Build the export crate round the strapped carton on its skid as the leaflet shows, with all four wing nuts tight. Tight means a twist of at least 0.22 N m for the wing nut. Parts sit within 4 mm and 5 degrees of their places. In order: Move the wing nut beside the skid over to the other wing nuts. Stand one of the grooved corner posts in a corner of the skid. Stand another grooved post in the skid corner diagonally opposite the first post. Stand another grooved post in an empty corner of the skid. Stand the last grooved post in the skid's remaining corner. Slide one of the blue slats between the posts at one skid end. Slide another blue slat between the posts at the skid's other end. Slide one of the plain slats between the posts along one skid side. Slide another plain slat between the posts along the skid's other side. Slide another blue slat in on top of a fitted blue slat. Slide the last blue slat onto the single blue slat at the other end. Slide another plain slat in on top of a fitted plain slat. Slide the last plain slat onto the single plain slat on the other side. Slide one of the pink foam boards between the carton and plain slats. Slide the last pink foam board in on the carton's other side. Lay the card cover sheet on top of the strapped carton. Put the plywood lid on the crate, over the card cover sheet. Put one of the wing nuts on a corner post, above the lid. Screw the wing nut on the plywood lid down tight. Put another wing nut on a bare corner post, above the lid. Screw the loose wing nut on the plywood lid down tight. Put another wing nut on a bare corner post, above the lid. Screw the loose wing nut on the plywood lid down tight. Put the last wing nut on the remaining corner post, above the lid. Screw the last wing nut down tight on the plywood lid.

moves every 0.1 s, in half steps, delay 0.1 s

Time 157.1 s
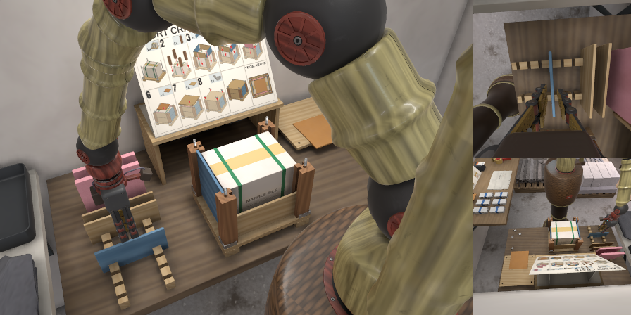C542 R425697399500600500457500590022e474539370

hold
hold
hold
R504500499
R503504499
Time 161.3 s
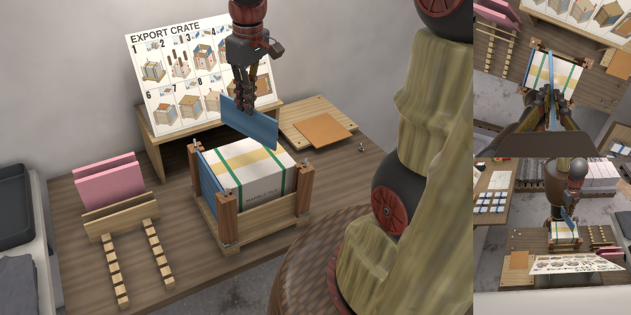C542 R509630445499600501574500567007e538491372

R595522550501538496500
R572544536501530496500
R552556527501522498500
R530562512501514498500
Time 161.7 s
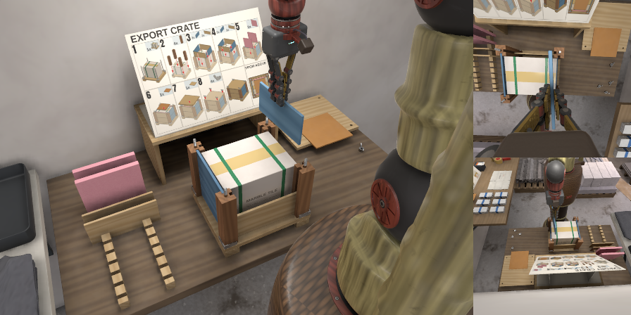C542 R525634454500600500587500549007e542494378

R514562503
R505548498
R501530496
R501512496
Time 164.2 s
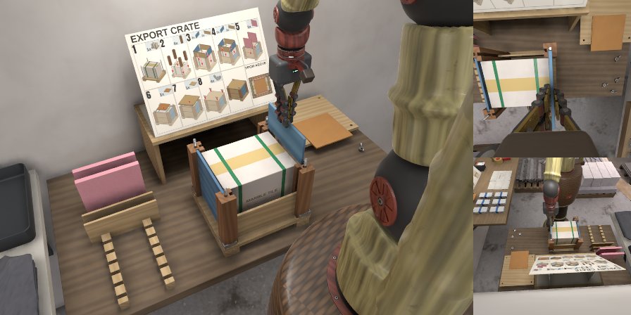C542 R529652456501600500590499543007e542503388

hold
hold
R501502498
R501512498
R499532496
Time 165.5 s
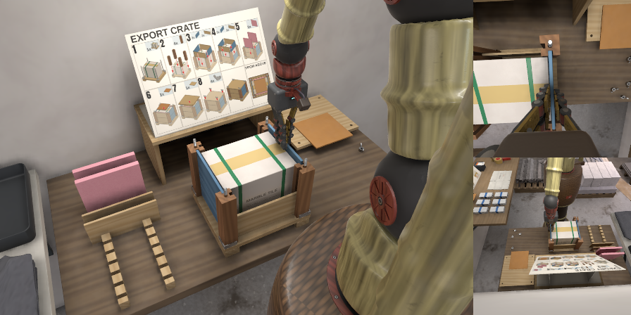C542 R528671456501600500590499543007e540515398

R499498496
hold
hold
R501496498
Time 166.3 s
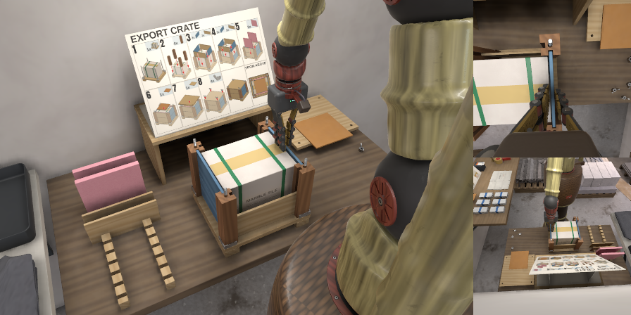C542 R529672456501600501590499543012e540515398

R499488497
R495480496500498500500
R482470492500494500500
R467468486500486500500
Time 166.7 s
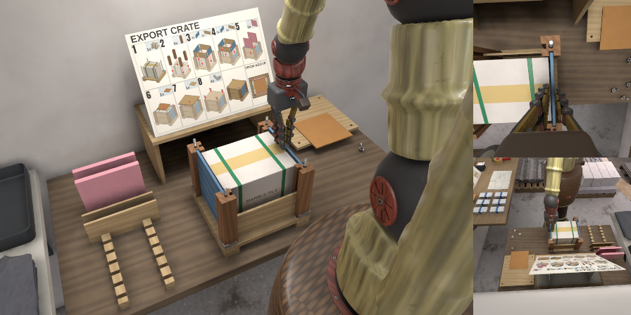C542 R527669455501600501590499544012e539513396

R443466482500478500500
R419470476500470500503
R397478468498460499500
R379486464498452499504
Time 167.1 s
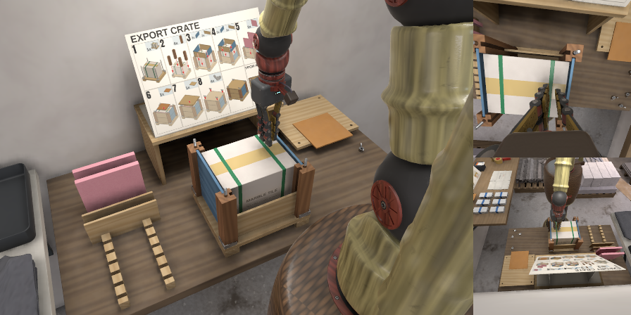C542 R515664452501600501581499558012e534510392

R368496460499448502500
R361500460499446502505
R359502460499446502500
R359500460499446502500
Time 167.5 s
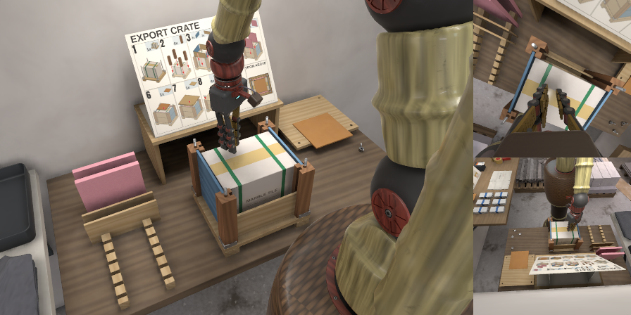C542 R485664444501600501551499586017e517511387

R362502458499446504500
R361502460499444504500
R361504460499444504500
R361504462501444503504
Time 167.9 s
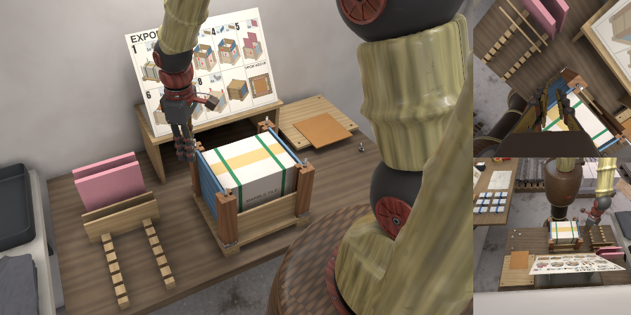C542 R457665435501600500515500599017e502516383

R363504463501446503500
R364504464499446502505
R375514465499450504500
R388528470499456504500
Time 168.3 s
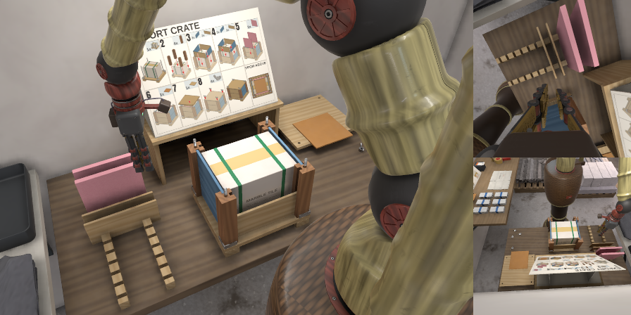C542 R433666429501600501482500598020e491521380

R411552475499464502500
R432568483501472503500
R458588487499482502500
R477594494499490504500
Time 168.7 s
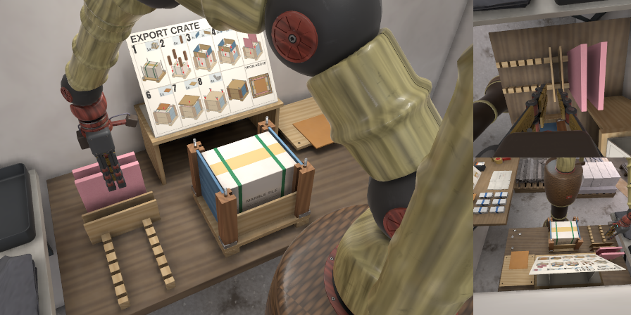C542 R414680423501600500459500591022e476538378

R494590498
R502574501
R504550501501500503500
R504532501
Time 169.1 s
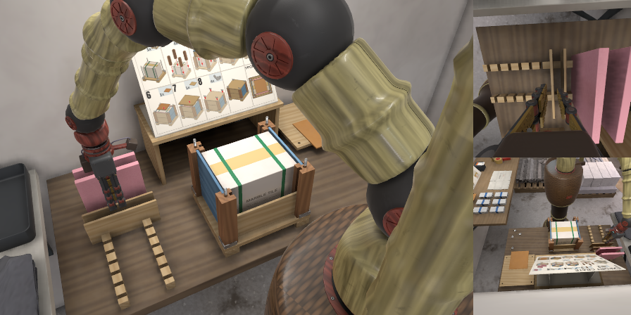C542 R413696423500600500457501590022e473550381

hold
hold
R504496501
hold
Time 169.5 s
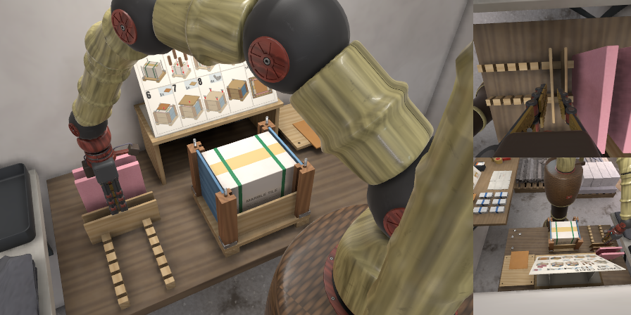C542 R413698423500600500457500590022e472551381

hold
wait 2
R506496502
hold
hold
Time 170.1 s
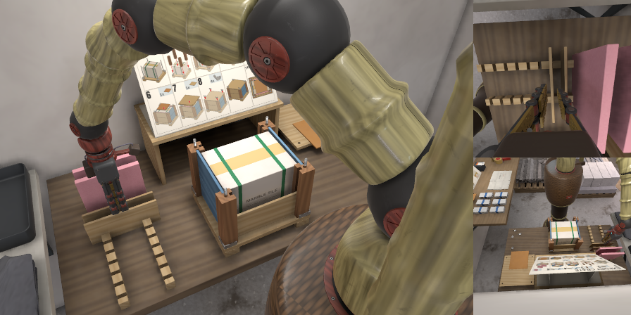C542 R413698423500600500457500590022e473551381

hold
R503504499
R503512499
R503522499502500501500
R502526501502500501484
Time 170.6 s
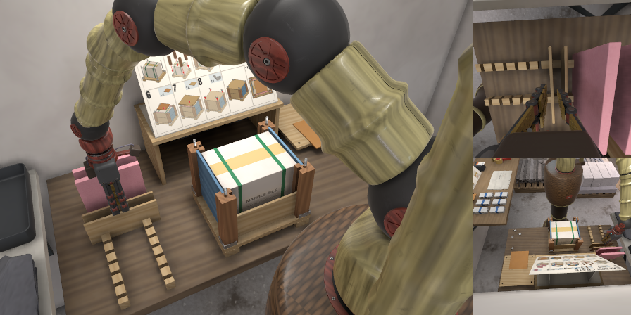C542 R414700423500600500457500590022e472553382

R504526499
R504520499
hold
hold
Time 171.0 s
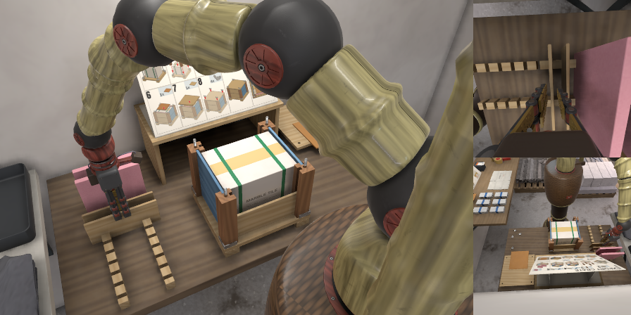C542 R413705423500600501457499590022e471557382

hold
hold
hold
hold
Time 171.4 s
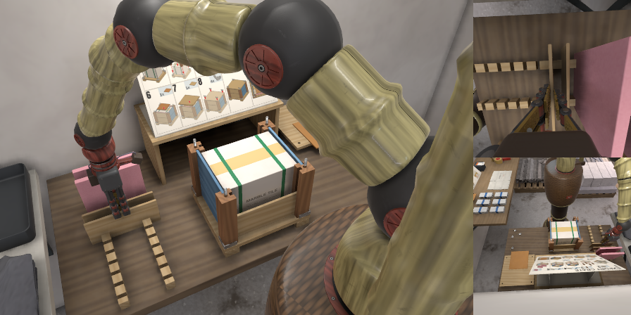C542 R414705423500600501457499590008e471557382

hold
R503488499
R503474499
R502450501
R504428501
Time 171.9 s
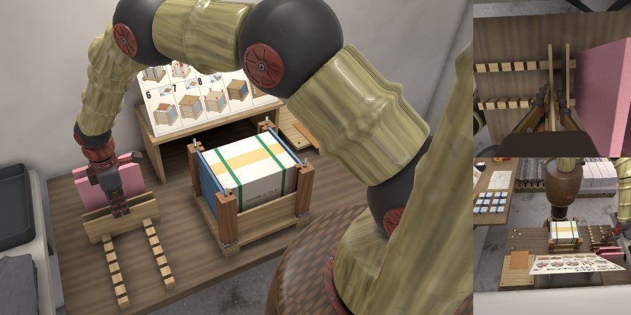C542 R413703423500600501457499590007e472553381

R504400499
R504380499
R506364500
R515360499500500500500
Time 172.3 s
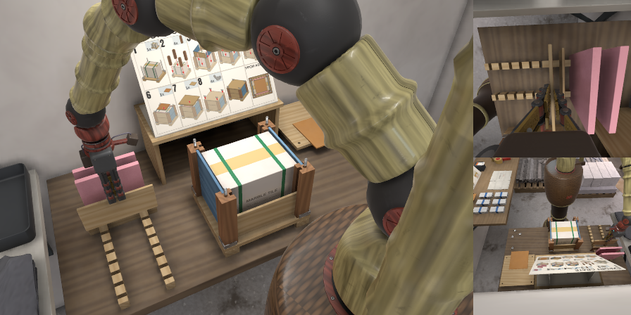C542 R414686423499600501457499590007e475542379

R532368499
R554382498
R582402497
R601416497
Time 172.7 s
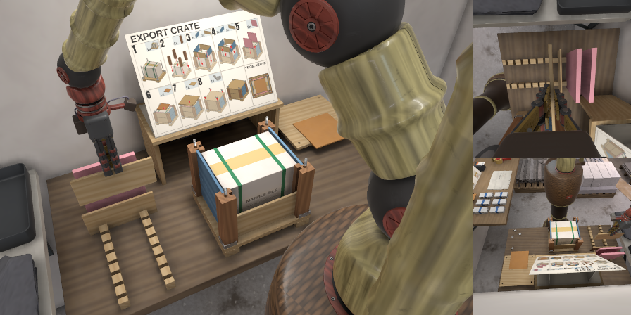C542 R419661423498600502457498590007e484522374

R623432494
R635442494
R644450493
R646450494
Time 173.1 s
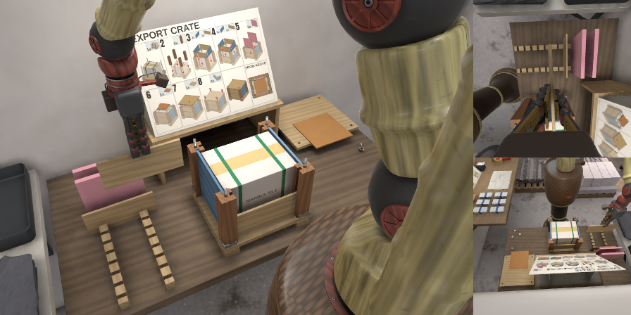C542 R442647422498600502457498590007e501505370

R646452494
R646452494
R646452494
R646452494
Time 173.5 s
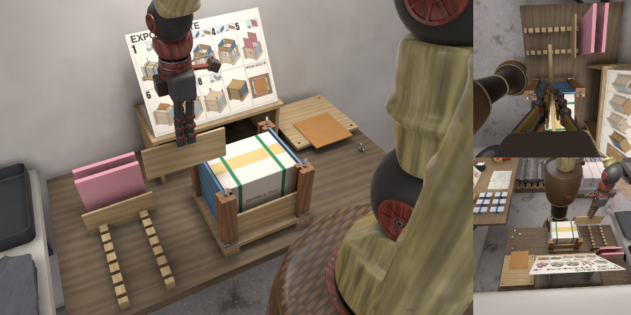C542 R474637421498600501457498590007e523491362

R644456495
R635464494
R618488495
R597514496
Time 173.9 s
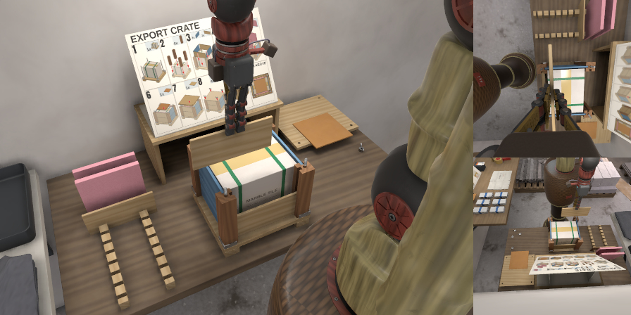C542 R501629420498600501457498590007e538484354

R573544496
R549560498
R528570497
R513566498
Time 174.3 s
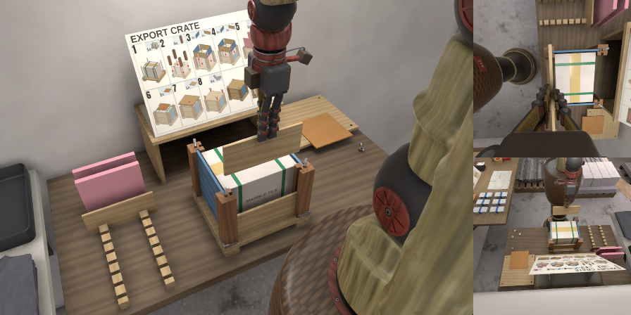C542 R513637420498600501457498590007e539486358

R506550496501500498500
R502530494
R501512496
hold
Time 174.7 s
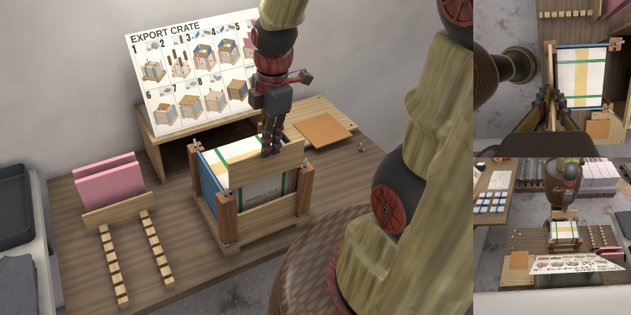C542 R515648420499600500457499590007e537491365

hold
hold
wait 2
R499496497
hold
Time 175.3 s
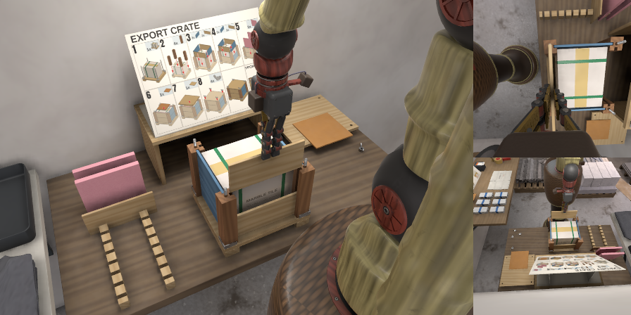C542 R515648420499600501457499590007e537492365

hold
R501498498
hold
hold
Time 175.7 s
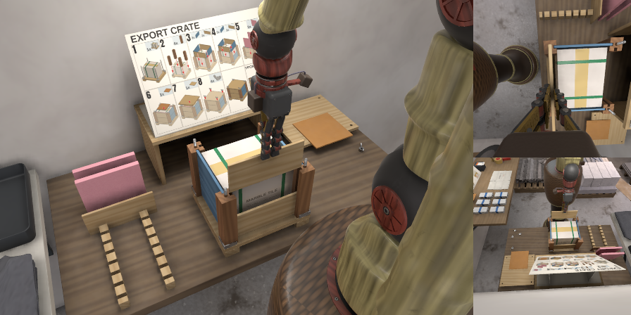C542 R515648420499600501457499590007e537492366

hold
R503500497
R505506498
R505510498501500498500
R503510499
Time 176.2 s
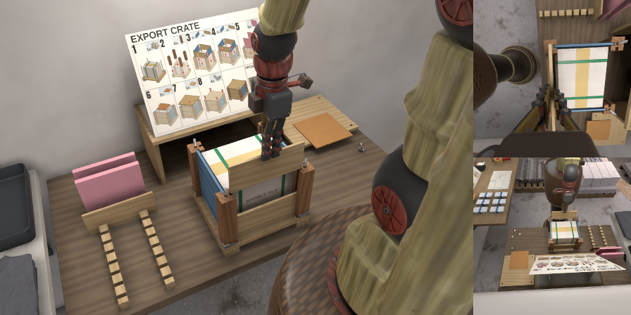C542 R515650420500600501457499590007e536493367

R501508498
R501508498
R501508498
hold
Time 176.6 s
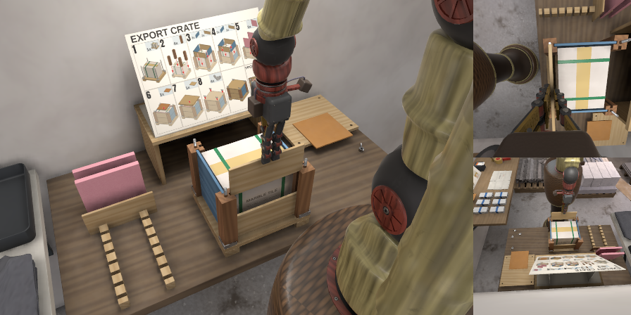C542 R515652420500600501457499590007e536494368

hold
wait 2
R501498496
R501506498
R501516498
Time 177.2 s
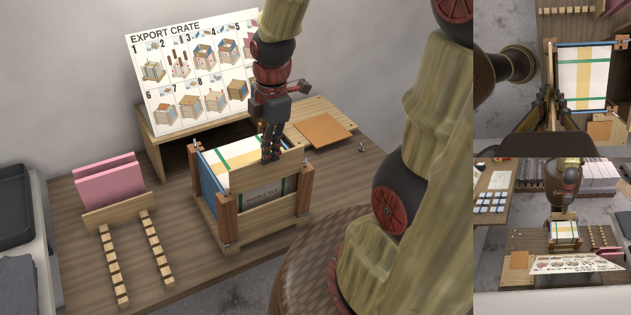C542 R515653420500600501457499590007e535494369

R501532498
R501548498
R501562496
R501566498
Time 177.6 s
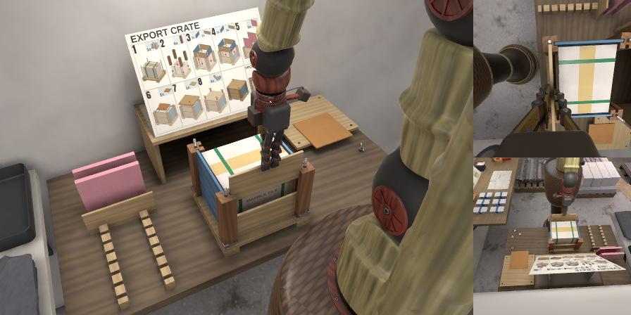C542 R515661420500600501457499590007e533500375

R501556498
R501544496
R501524498
R501512496500500500505
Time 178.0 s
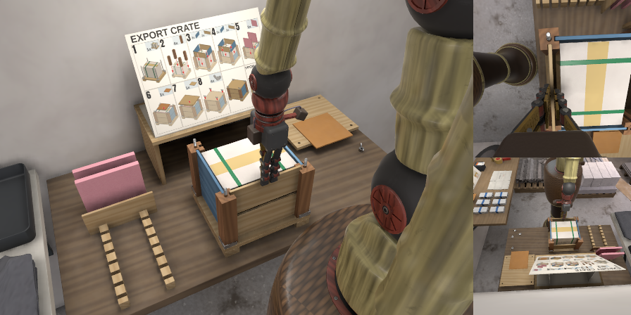C542 R515672420500600501457499590007e531507381

hold
hold
R501500498
hold
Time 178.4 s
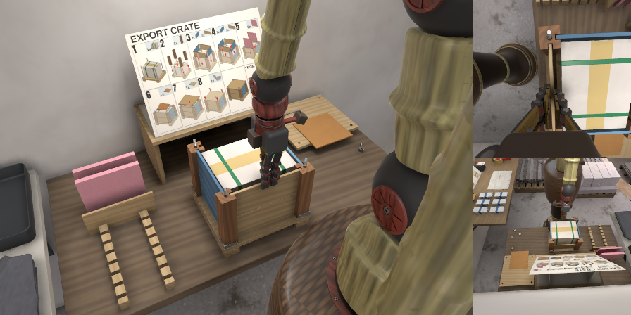C542 R515673420500600501457500590013e530507382

hold
hold
R501486498
R499476497
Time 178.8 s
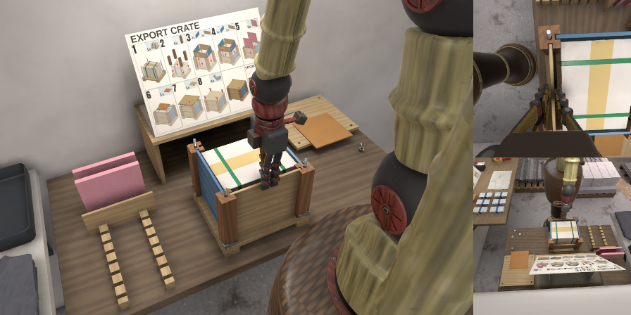C542 R515673420500600501457500590012e530507381

R489466500
R475462500
R452460504
R430464505
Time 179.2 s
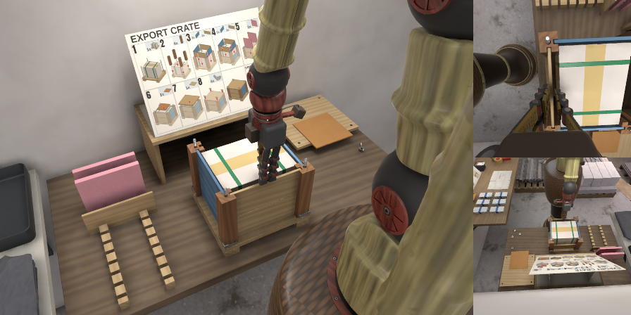C542 R512667420500600501457499590012e529503377

R404476507499500502500
R384486511501500503503
R369500512
R360506513
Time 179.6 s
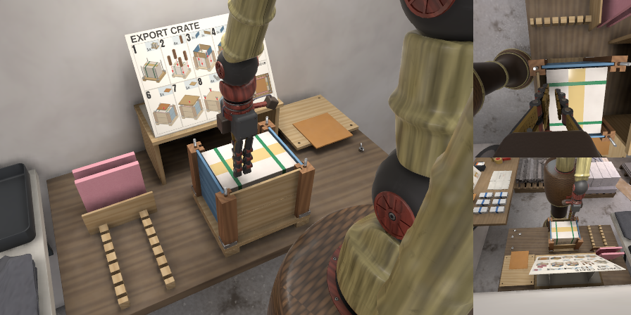C542 R495663422500600501457499590012e522503376

R358510514
R358512514
R359512515501500504500
R359512515
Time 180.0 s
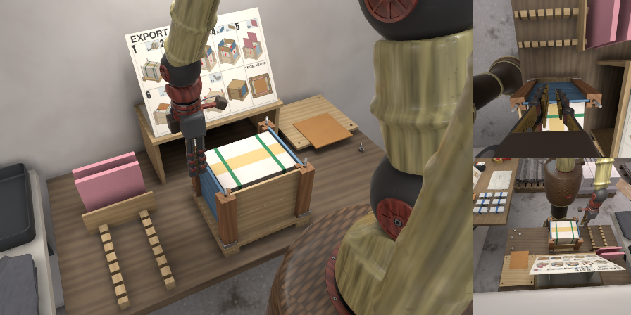C542 R463666425501600501457499590015e503513378

R359510515
R359512515502500505503
R366518515
R376526516
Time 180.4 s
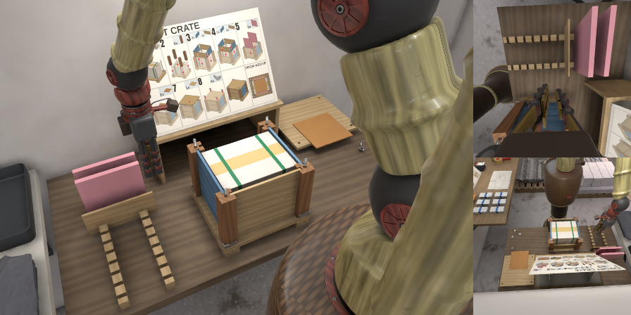C542 R434669428500600502457498590015e488525379

R395544515
R415562513
R442578508
R464584507
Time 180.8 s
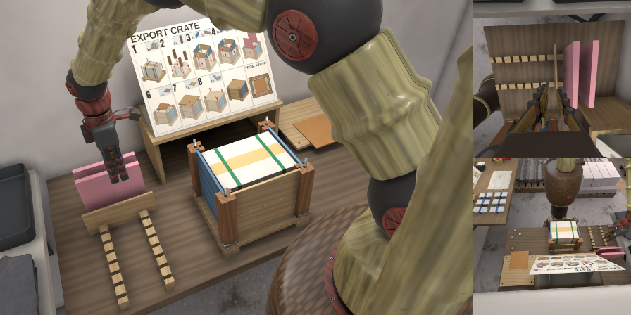C542 R415677430500600502457498590018e478537381

R485582506
R497572503
R504552501
R504532501
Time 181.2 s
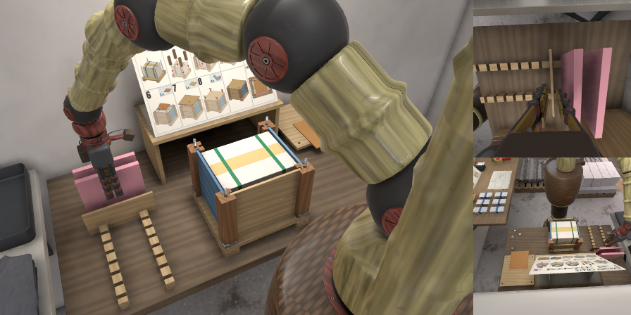C542 R409695431499600502457498590018e472554383

hold
R504502501
hold
hold
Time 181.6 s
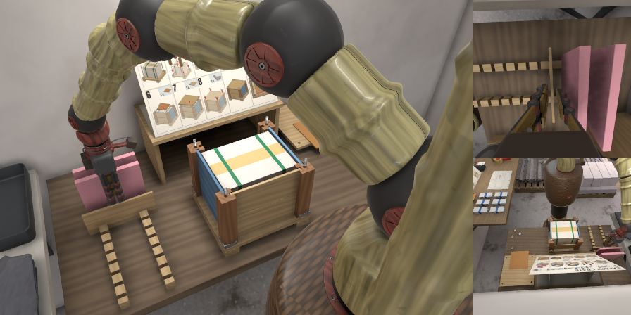C542 R409698431498600503457497590018e472555384

R503496499
hold
hold
R504494499
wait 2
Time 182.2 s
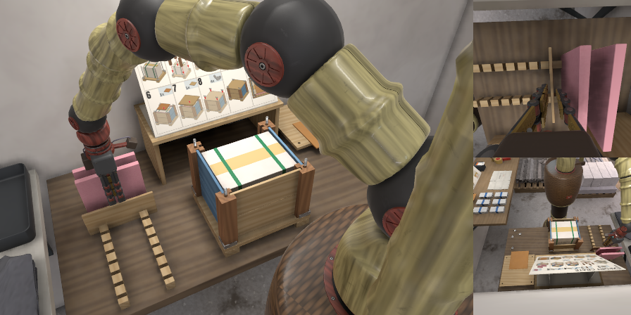C542 R410698431498600503457497590018e472555384

hold
R504504499
R503512499
R503522499501500498500
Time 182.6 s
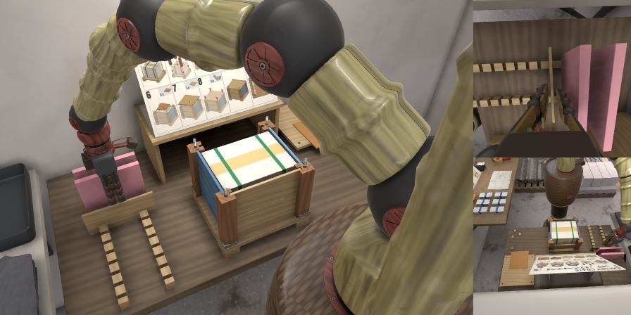C542 R410699431498600503457497590018e472556384

R502526501501500498488
R502524501
R503518499
hold
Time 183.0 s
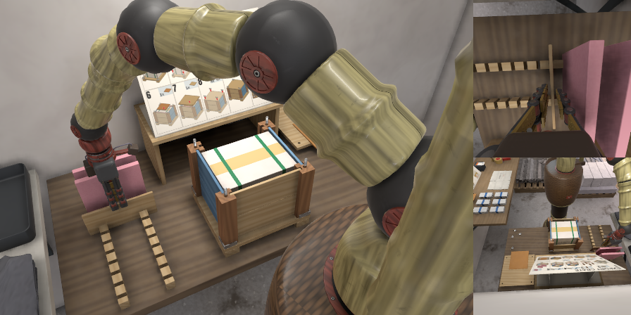C542 R410705431499600503457497590018e471561384

R503498499
hold
hold
hold
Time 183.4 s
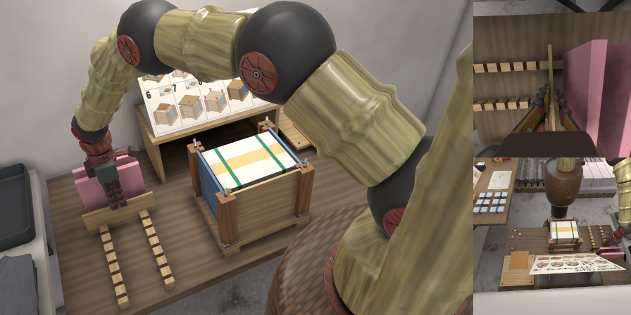C542 R410705431499600503457497590007e471561384

R503496499499500502497
hold
hold
R504486499
R504474499
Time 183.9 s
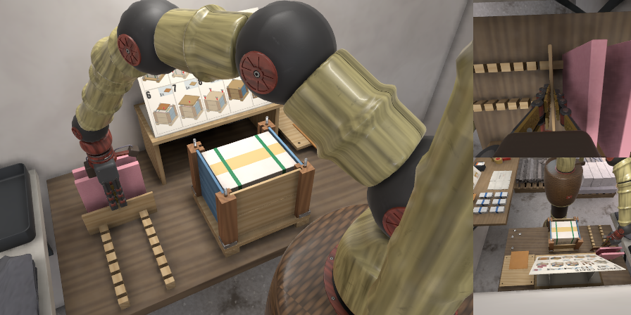C542 R410705431499600503457497590007e471561384

R502450501
R503430499
R503402499
R504382499
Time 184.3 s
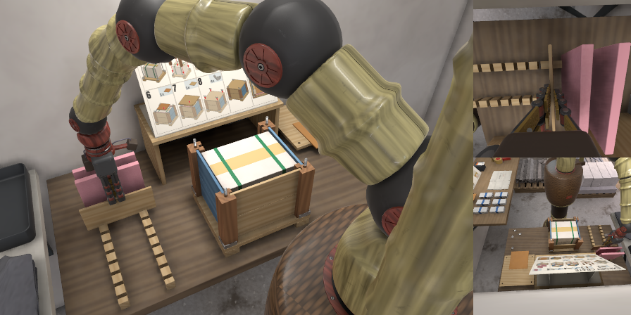C542 R410695431498600503457497590007e473551383

R502364501
R504356501501500498500
R509356503
R521362507
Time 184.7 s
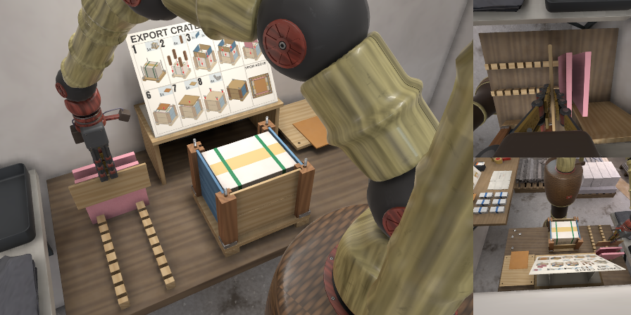C542 R410669431498600504457496590007e479531378

R541380516
R558396527
R585418536498500499500
R601432544
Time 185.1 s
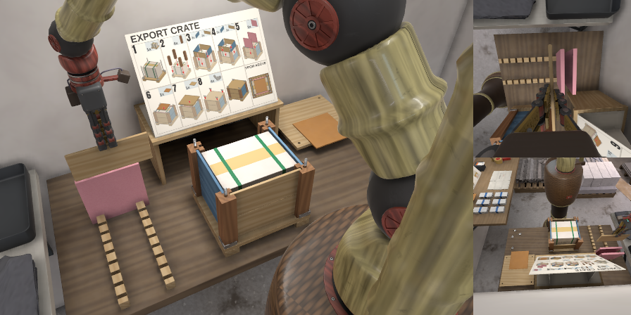C542 R418646435498600504457496590007e489517377

R621448548
R630456553
R635462555
R635462555
